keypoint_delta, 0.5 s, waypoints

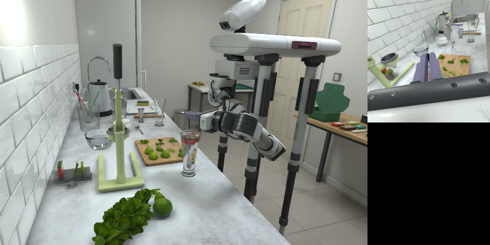R 30 235 856, -74 6 67, 67 -1 74, 6. Base. Camera 1376, 1 30 96, 100 -4 0

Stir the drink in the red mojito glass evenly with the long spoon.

R521510488504479504497480496 B500500500
